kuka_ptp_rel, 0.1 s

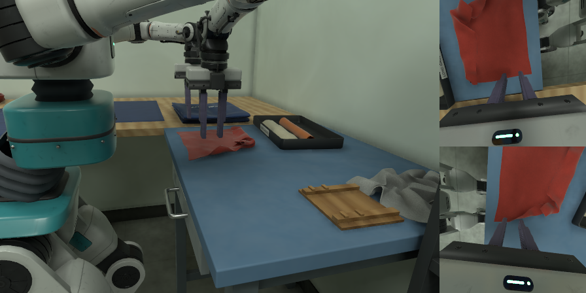R joints 108 20 -103 110 -77 74 0, 374 -16 886, 1 8 -100, 100 -5 0, 33. L joints 105 59 -103 120 -81 82 -33, 388 225 885, 0 -8 -100, -100 6 -1, 33. Torso joints 290. Base. Camera 163 -715 1087, 30 90 -31, 95 -31 3

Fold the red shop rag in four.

R: PTP_REL {A1 -0.72, A2 -0.71, A3 -0.93, A4 1.14, A5 -1.35, A6 -0.59, A7 1.68}
L: PTP_REL {A1 -1.06, A2 0.67, A3 -0.67, A4 2.10, A5 -1.97, A6 -0.97, A7 1.01}
